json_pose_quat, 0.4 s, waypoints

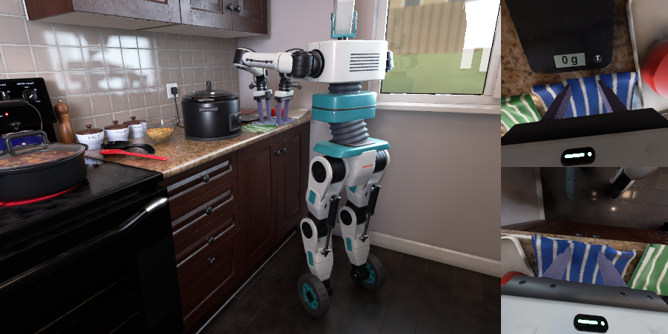R 416 96 928, 9 5 -99, -45 89 0, 65. L 513 144 927, -9 -4 -100, 44 -90 0, 66. Base. Camera -1060 1061 1226, 85 -43 -31, -47 -88 -3
{"right": {"position": [0.416, 0.096, 0.928], "rotation": [0.050, -0.230, 0.972, 0.014], "gripper": 0.065}, "left": {"position": [0.513, 0.144, 0.927], "rotation": [0.011, 0.973, 0.227, -0.049], "gripper": 0.066}, "base": [0.000, 0.000, 0.000]}

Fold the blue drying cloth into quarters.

{"right": {"position": [0.416, 0.096, 0.924]}, "left": {"position": [0.513, 0.145, 0.923], "rotation": [0.010, 0.973, 0.227, -0.050]}}
